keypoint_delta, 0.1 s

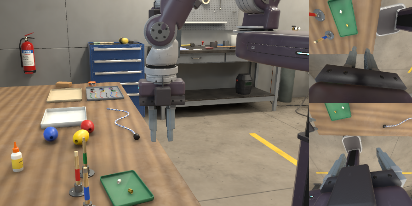R 32 88 865, 0 100 0, -42 0 91, 94. L 17 246 630, 2 100 -1, 100 -2 6, 26. Camera 422, 0 27 96, 100 0 0

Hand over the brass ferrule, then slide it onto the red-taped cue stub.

R500500500 L485525505495501508497499494
